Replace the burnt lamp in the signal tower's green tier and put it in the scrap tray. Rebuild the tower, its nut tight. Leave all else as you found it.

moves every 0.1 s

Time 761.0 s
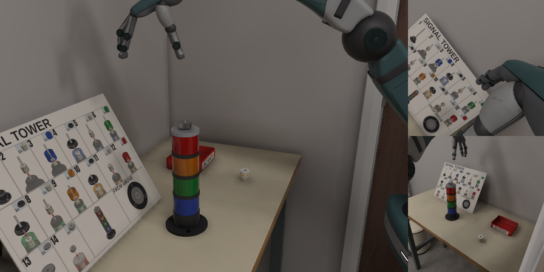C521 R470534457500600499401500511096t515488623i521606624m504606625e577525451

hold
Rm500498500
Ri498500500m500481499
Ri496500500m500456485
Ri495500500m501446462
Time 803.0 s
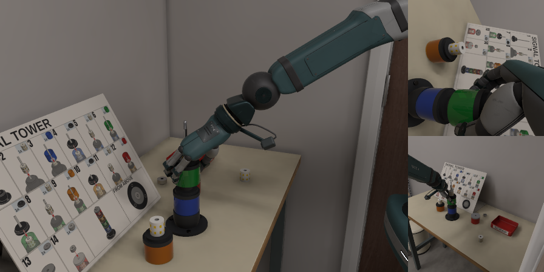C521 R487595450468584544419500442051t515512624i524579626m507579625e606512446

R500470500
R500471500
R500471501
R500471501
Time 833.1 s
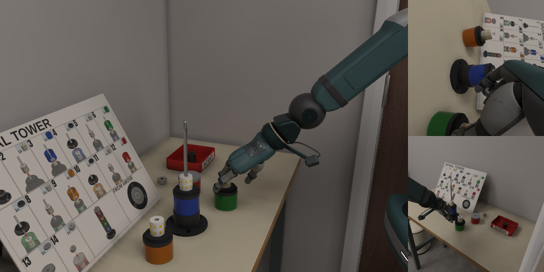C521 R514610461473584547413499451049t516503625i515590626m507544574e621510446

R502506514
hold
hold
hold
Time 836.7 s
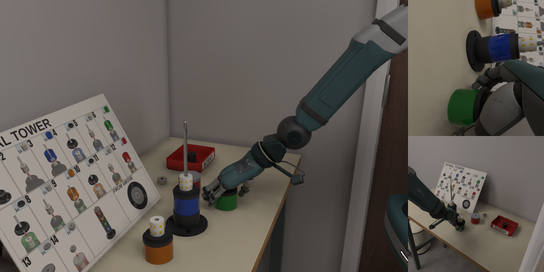C521 R510624472478584550409500459069t515505625i524589625m506589625e605512450

Rt500504500i500495500m500495500
R500500500t500504500m500495500
Ri500495500m500495500
Rt500504500i500495500m500495500
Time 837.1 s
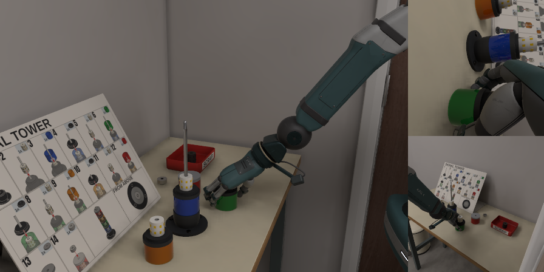C521 R511624472478584550409500459061t515509624i524584625m506584625e605512450

Rt500504500i500495500m500495500
Rt500504500i500495500m500495500
Rt500504500i500495500m500495500
Rt500501500i500499500m500499500
Rt500507500i500498500m500498500
Rt501514499i499495500m500496499
Rt501517498i499493499m500493498
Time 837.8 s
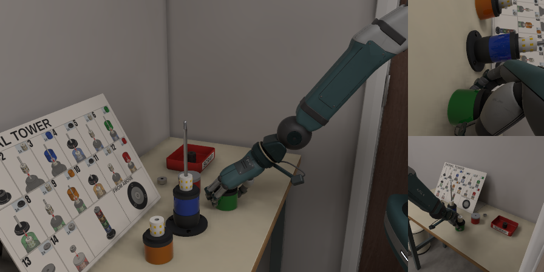C521 R511624472478584550409500459053t515512625i524580626m506580625e605512450

Rt501515498i499492499
Rt501516498i499490499m500491498
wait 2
R500493500
R500484500
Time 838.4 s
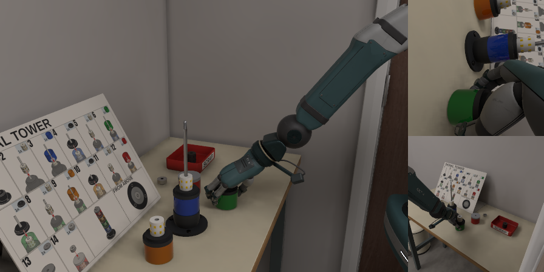C521 R510622472478584550409500459051t515513625i524579626m506579625e606512450

R500474499
R499466499
R498460498500499500500
R497456497
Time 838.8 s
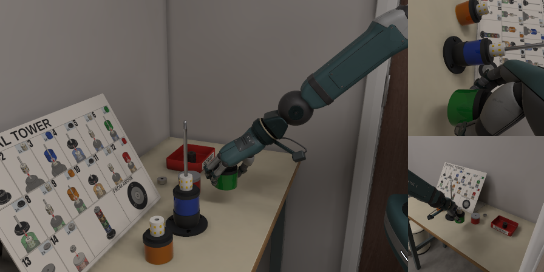C521 R510607472477584550409500458051t515513625i524579626m506579625e616510447

R497454497
R496451497500499500500
R496449496
R496448495500499500500
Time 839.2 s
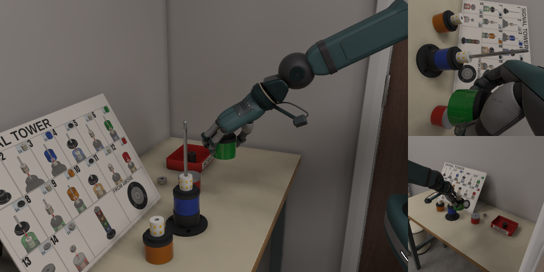C521 R508586470476584549410500457051t515513625i524579626m506579625e626510445

R494449495500499500500
R492450494500498500500
R490452491500497500500
R488457488500497500500
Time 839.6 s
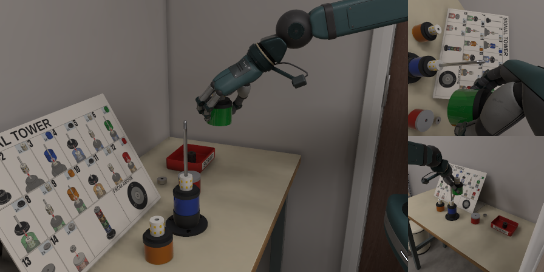C521 R505565467475584548411500454051t515513625i524579626m506579625e629510445

R485468485500496500500
R482480483500496500500
R479491479500495500500
R477497476500494500500
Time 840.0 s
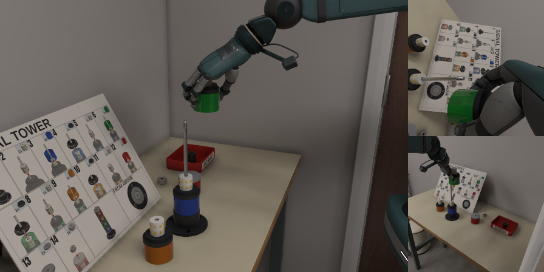C521 R497558459472584547415500448051t515513625i524579626m506579625e624510446

R477500476500495500500
R479501479500495501500
R484505483500496501500
R490512488
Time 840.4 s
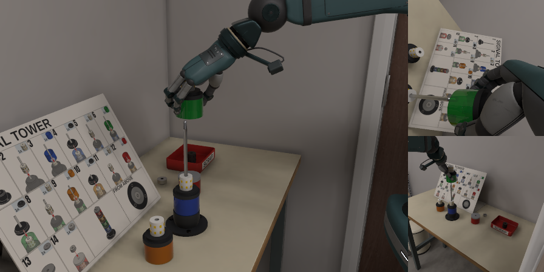C521 R489560451469584545418500442051t515513625i524579626m506579625e616510446

R495519493
R498523496
R500522498
R500518499500500500500
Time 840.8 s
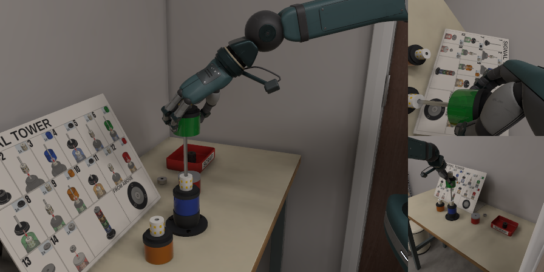C521 R488569450469584544418500442051t515513625i524579626m506579625e614510446

R500510500
hold
hold
hold
R500501500499501499500
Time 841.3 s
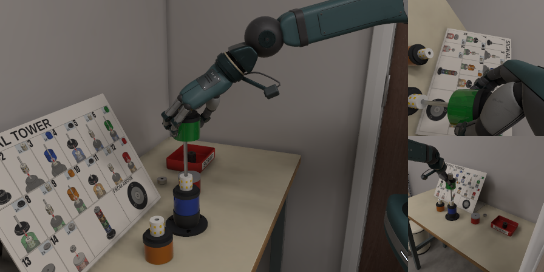C521 R488570450469584544418500442051t515513625i524579626m506579625e613510446

R499503500498502498500
R499505500498502498500
R500506500
Rt500517498m500492499
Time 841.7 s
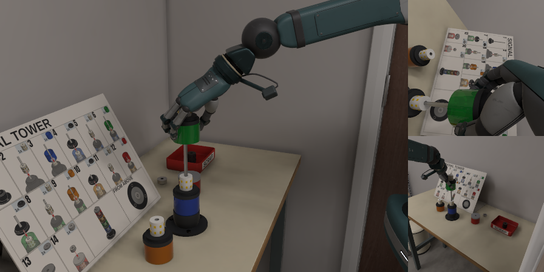C521 R488572450472586543417501444051t515513625i524579626m506579625e612511446

R500501500
hold
hold
R500504500501499501500
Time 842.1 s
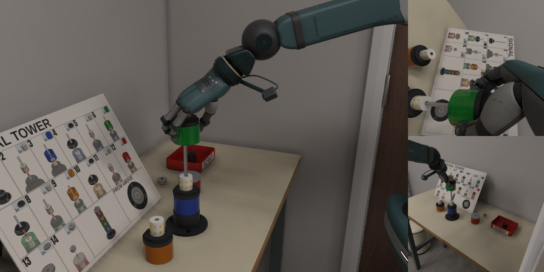C521 R488573450471586543417500444051t515513625i524579626m506579626e612511446

R501508500
R501511500502498501500
R501514500502498502500
R500520500
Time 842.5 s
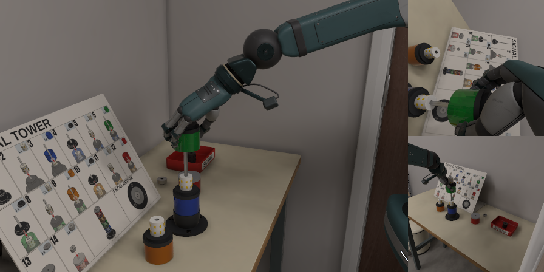C521 R488577450469584544419500442051t515513625i524579626m506579626e612511446

R500526500
R499529500
R499529500
R499529500
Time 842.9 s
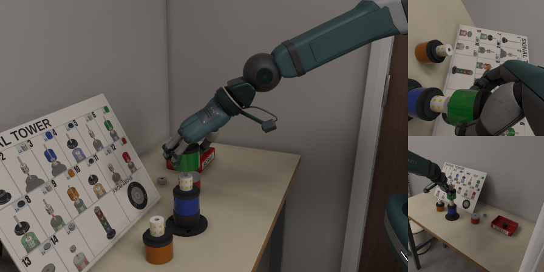C521 R487589450468584544419500442051t515513625i524579626m506579626e608511446

R500528500
R500525499
R500520499
R500514500
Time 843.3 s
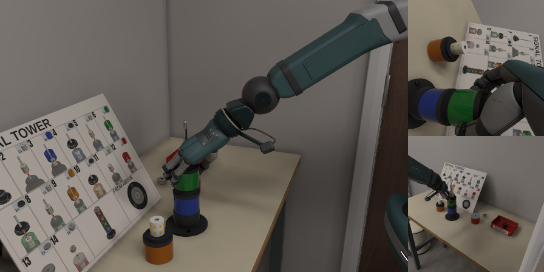C521 R487600450468584544419500442051t515513625i524579626m506579626e604512446

R500509500
hold
hold
R500500500
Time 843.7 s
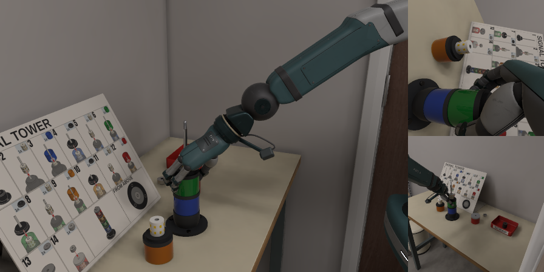C521 R487602450468584544419500442051t515513625i524579626m506579626e602513446

hold
Rt501513498i500493499m500494498
Rt500504500i500498500m500498500
Rt500499500i500501500m500501500
Rt500497500i500503500m500503500
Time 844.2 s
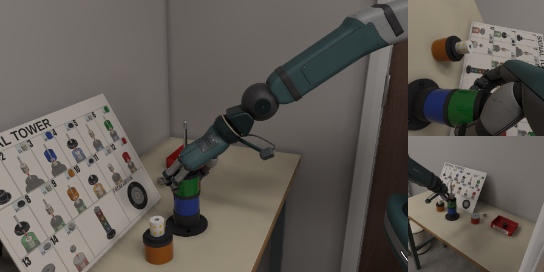C521 R487602450468584544419500442054t515511625i524580626m506580626e602513446

Rt500496500i500505500m500505500
Rt500490500i500511500m500511500
Rt500493500i500508500m500509500
Rt500497500
